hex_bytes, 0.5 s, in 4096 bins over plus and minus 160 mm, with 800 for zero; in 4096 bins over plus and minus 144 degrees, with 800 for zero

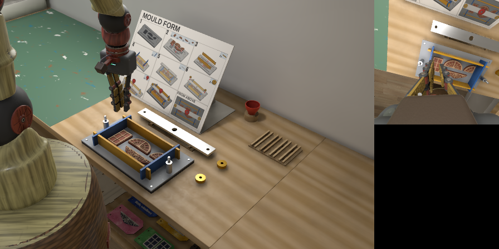R -188 706 1037, -1 100 1, 91 1 -41, 14. Base. Camera 834, 1 60 80, 100 -1 0

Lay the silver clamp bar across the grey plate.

A36C3F7D87FE7FA594979800800800
